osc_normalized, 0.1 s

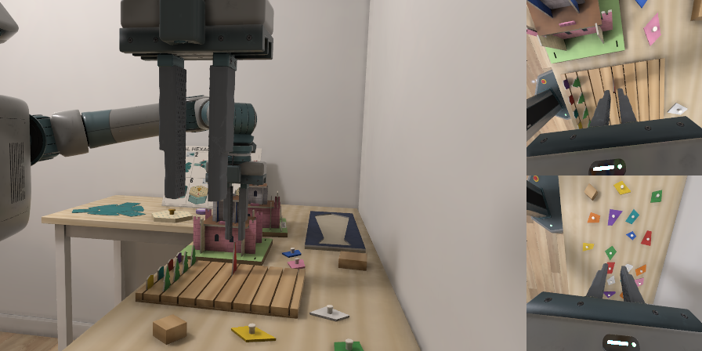R 561 -458 288, 0 0 -100, 96 -27 0, 30. L 595 61 108, 0 0 -100, 97 -23 0, 18. Base. Camera 600 -832 340, 6 99 -11, 100 -6 3

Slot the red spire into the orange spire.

[0.000, 0.000, 0.000, 0.000, 0.000, 0.000, 0.53, -0.004, -0.001, -0.057, 0.001, 0.001, 0.007, 0.72, 0.000, 0.000, 0.000]
